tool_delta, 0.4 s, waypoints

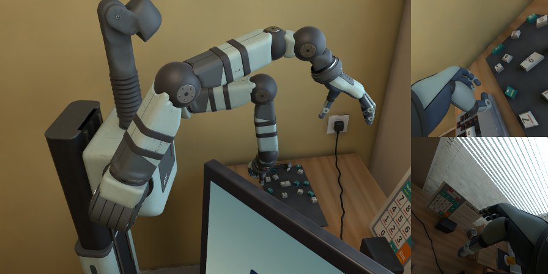R 291 501 801, 0 100 0, 99 0 -16, 81, tips 13 -10 103, 18 89 104, 3 90 105, -11 90 102. L 145 1019 1190, 1 100 -1, 27 -1 -96, 11, tips 14 -23 91, 14 -56 92, 6 -37 61, -8 -34 55. Base. Camera 1065, -3 56 83, 100 6 0

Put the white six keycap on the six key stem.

R500500500 L588465516501500481501t500501499i500500500m500500500r500500500
